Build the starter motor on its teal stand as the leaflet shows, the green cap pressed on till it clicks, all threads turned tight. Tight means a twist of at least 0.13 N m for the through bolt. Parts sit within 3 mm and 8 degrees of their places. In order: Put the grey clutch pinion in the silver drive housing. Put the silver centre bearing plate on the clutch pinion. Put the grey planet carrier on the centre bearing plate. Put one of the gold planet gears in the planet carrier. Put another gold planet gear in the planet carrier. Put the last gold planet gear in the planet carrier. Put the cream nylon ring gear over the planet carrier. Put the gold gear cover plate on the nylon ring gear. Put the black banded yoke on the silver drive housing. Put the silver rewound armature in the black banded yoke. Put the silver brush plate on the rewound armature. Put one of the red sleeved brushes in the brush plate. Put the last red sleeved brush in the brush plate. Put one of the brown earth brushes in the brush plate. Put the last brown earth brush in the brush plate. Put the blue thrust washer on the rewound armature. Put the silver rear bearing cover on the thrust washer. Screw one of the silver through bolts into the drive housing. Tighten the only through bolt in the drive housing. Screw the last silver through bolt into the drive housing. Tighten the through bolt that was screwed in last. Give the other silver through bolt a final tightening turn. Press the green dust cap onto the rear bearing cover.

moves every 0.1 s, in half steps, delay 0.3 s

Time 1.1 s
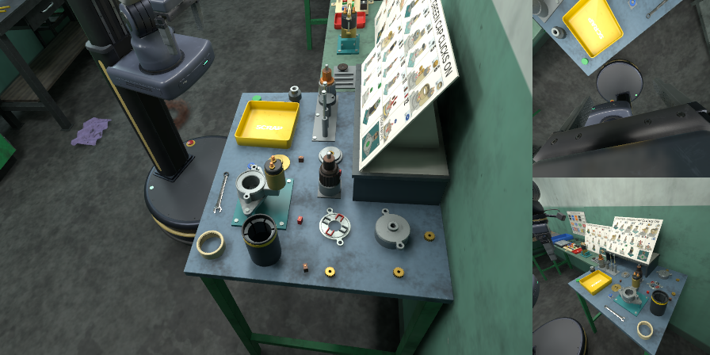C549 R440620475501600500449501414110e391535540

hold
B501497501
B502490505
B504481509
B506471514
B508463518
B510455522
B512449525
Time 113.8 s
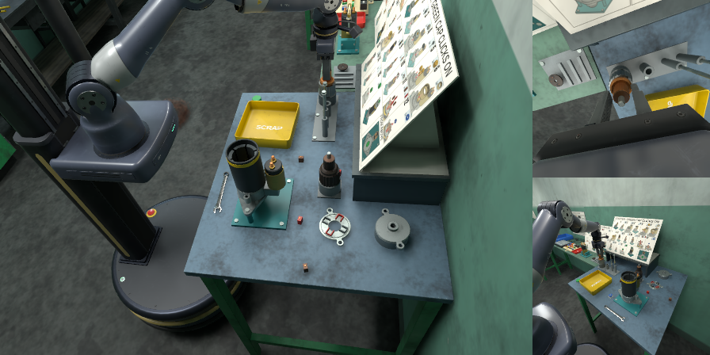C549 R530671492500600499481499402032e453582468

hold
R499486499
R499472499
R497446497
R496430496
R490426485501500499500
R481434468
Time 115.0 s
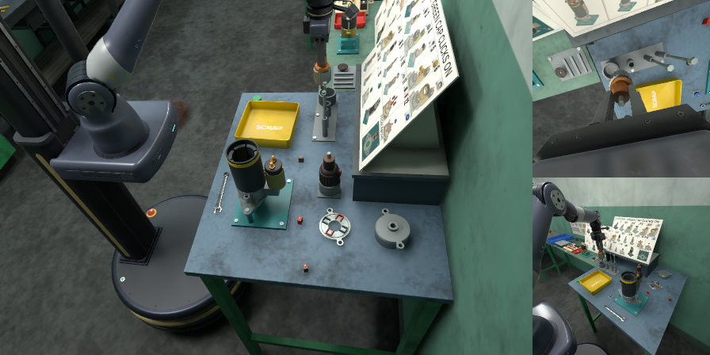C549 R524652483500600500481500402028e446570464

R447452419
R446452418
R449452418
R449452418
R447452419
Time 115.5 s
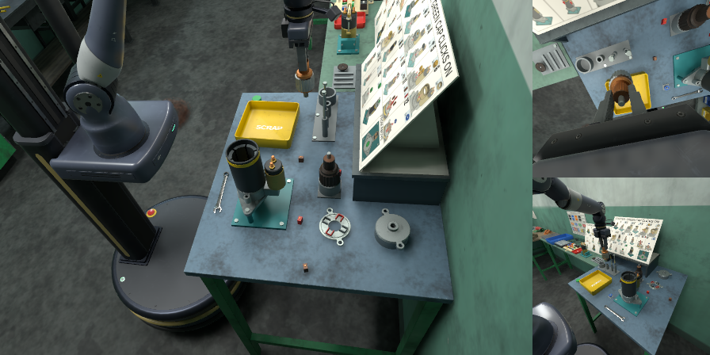C549 R511640461501600500481500402028e432554452

R447454419
R447452416
R447452419
R447452419
R447454416
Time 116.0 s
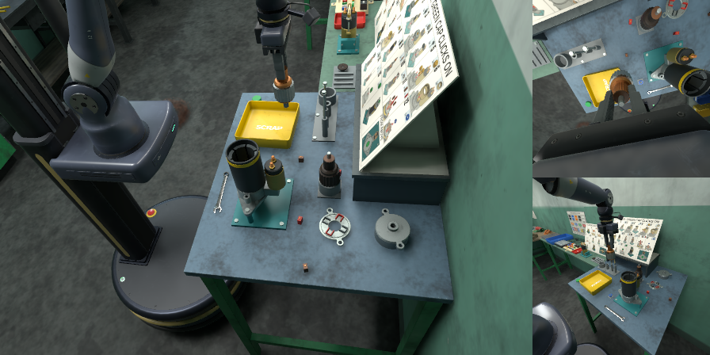C549 R497629438501600500481500402028e417544444

R447458416500500503500
R446466415
R446474415500500500500
R450486422
R456496433
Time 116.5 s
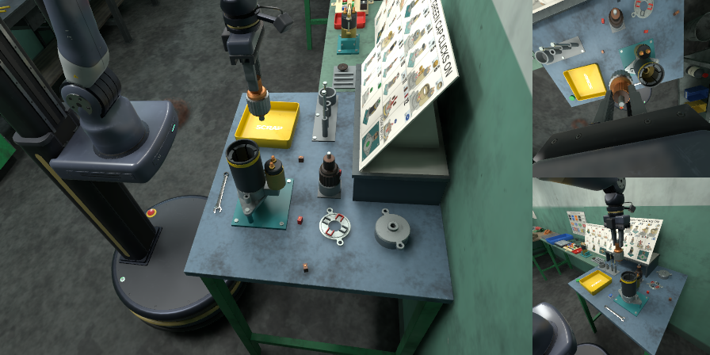C549 R483618416500600500481500402028e404539438

R471508455
R487514479
R497510494
hold
hold
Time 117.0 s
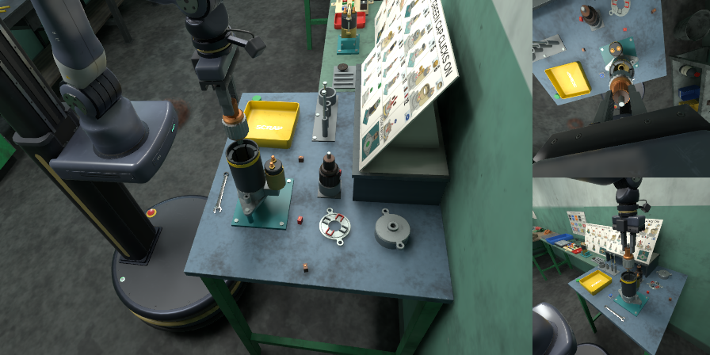C549 R472617398500600500481500402028e398538435

hold
hold
hold
R499496501
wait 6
R497502500
R497510500
R497514500
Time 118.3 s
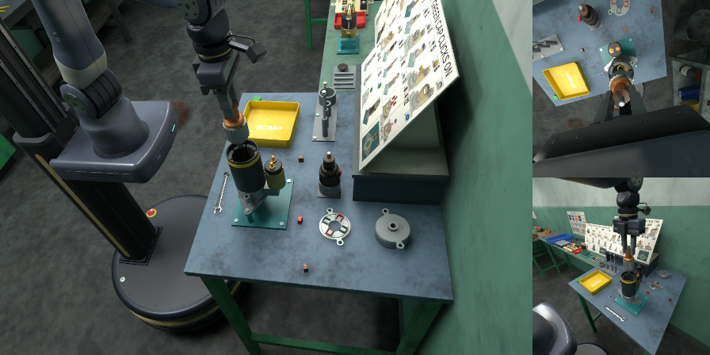C549 R472619398500600500481500402028e398538435

R497516500
R499524501
R499530501
R497540500
R497546500
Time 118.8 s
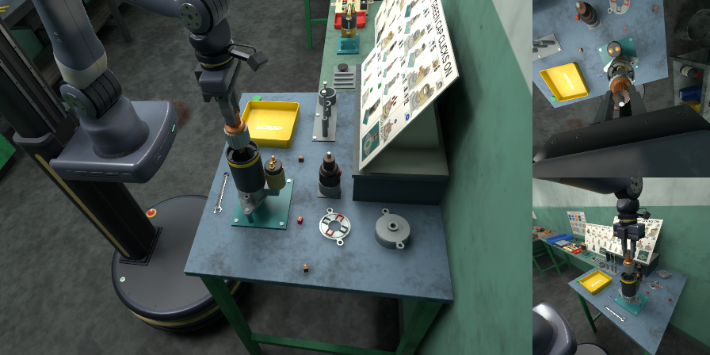C549 R472624398500600500481500402028e399538434

R497548500
R499546501
R497540500
R497534500
R497522500
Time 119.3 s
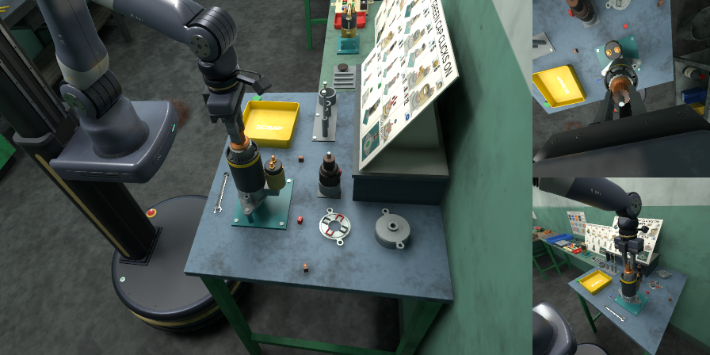C549 R472637398500600500481500402028e403540432

R499512501
hold
hold
R497496500500500500510
R497500500500500500509
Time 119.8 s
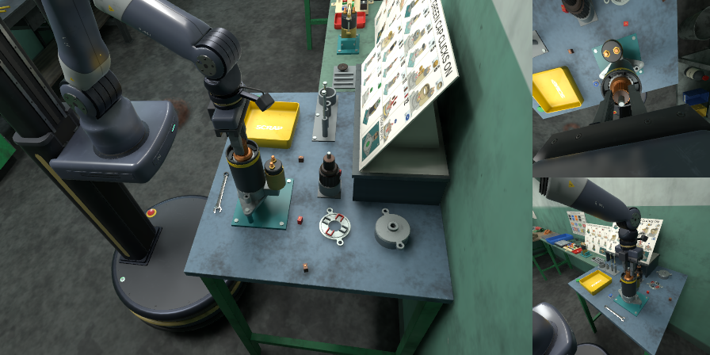C549 R472645398500600500481500402028e407541430

hold
hold
hold
hold
hold
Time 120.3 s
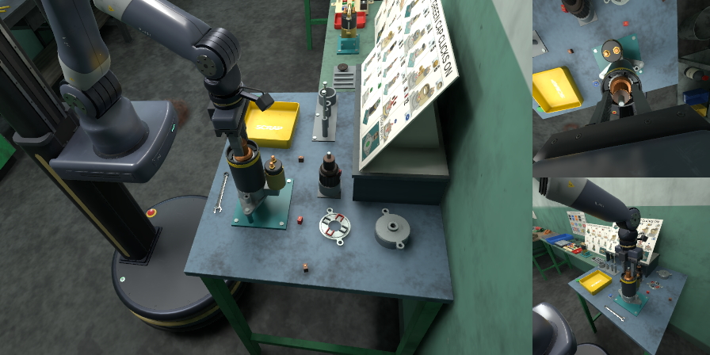C549 R472645398500600499481499402037e407541430

R499486499
R500470500
R501448499500502500500
R506434497500504500500
R521444487500506500500
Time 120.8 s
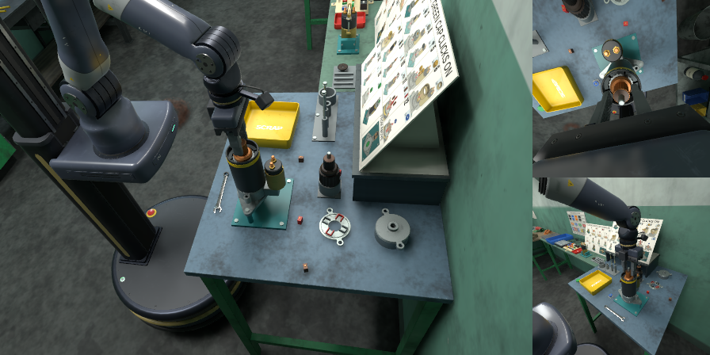C549 R472643398500600500481500402037e407541431

R538466478500508500540
R545486474501508501540
R548500474500510500540
R559518468500512500540
R573534462500514500532
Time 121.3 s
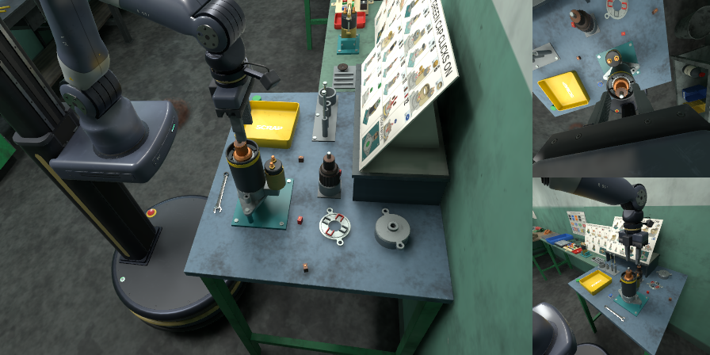C549 R478631395500600500476500403045e406541431

R577556457499516499500
R570570462499518499500
R564582465500518497500
R559588468500518497500
R552592472499518499500
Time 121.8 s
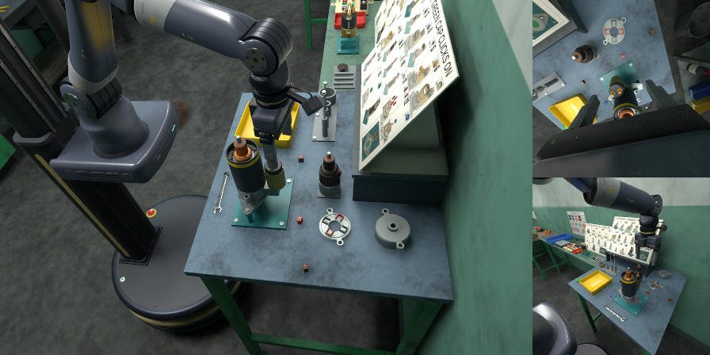C549 R496640386499600500463500407090e423551422

R548594474499516499500
R546596475499516499500
R543594475500518497500
R539592479500516497500
R534582482499512499500
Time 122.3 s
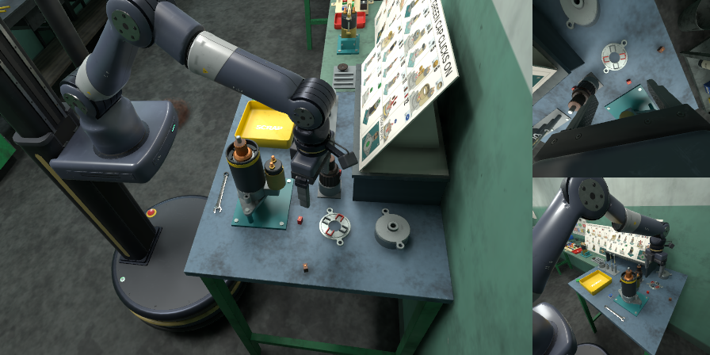C549 R511665377499600500449500414091e441570413

R521558490499508499500
R507538496
R500516497
R500504500
hold
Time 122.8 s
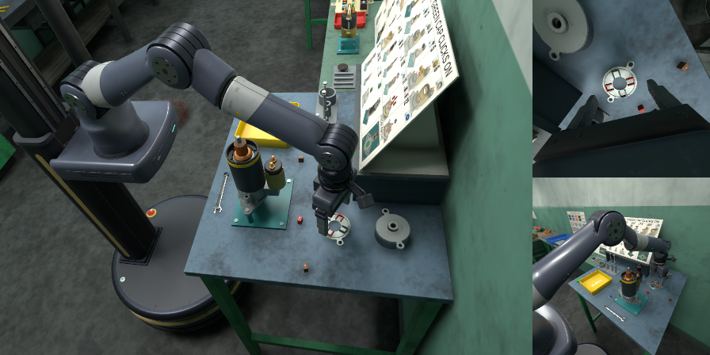C549 R520686373500600500439500421091e451590407

hold
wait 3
R499506501
R499516501
R499528504500498500500
R499536504
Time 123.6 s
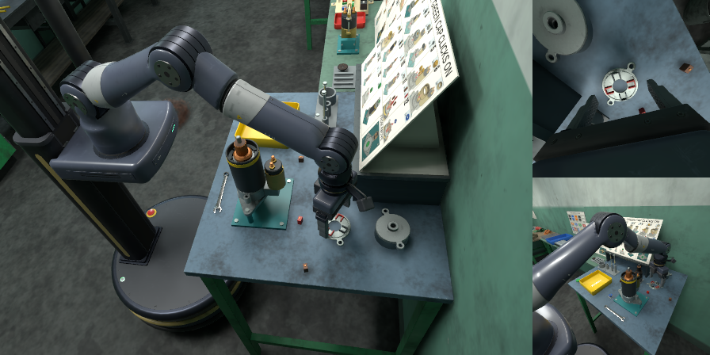C549 R520688373500600500439500421091e452591407

R499532504
R500520500
R497510500
R497502500
hold
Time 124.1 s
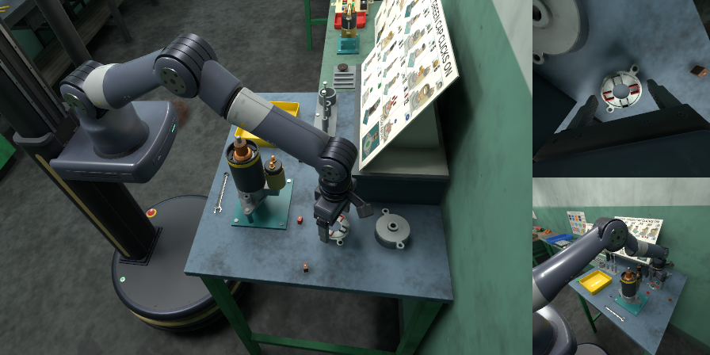C549 R521695373500600500440500420091e454595407

R500498500500500500481
hold
hold
hold
hold
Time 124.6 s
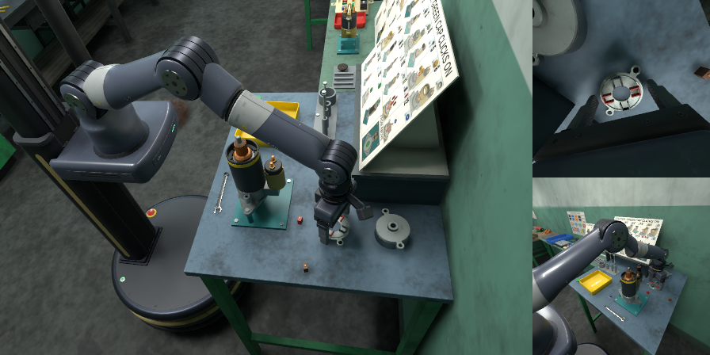C549 R521697373500600500440500420086e454596406

R497500500500500500494
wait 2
R497488500
R497472500500502500500
R494444503500506500500
R489424506500508500500
R479408510500508500500
R468404516500510500500
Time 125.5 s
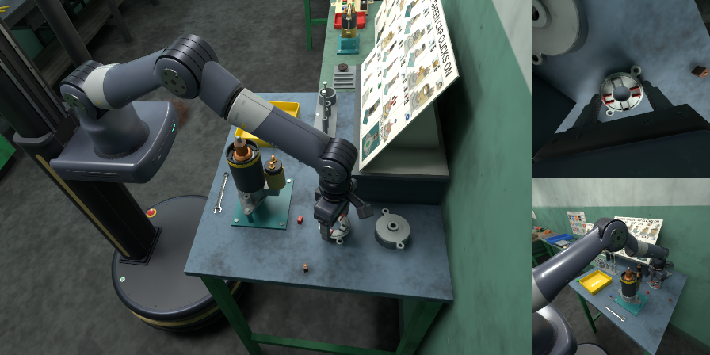C549 R520694373500600500439500421076e453595407

R461404521500510500500
R459404522500510500500
R457406522501510501500
R454408522501510501500
R448410525500512500500
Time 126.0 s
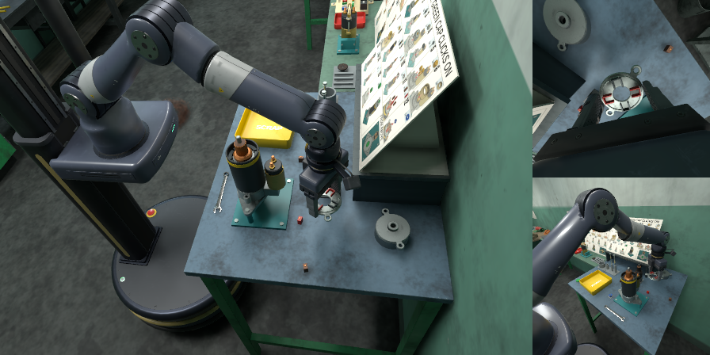C549 R514671377500600500433500426076e445576411

R444414530500510500500
R440418531500510500500
R440424531501510501500
R443434528501510501500
R448448525501508501500
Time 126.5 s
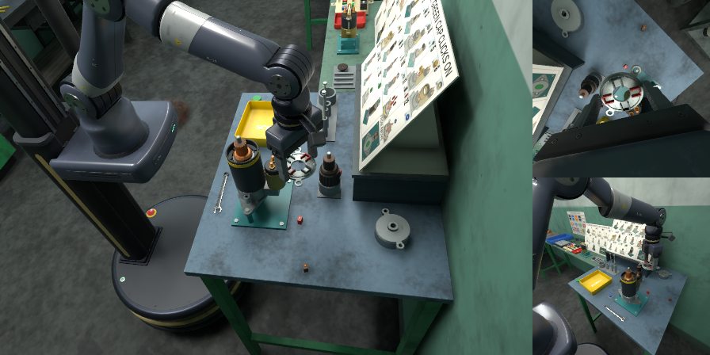C549 R501646383500600500426500433076e430557419

R444464530500508500500
R434478534500508500500
R429494537500508500500
R433508533500506500500
R457516522
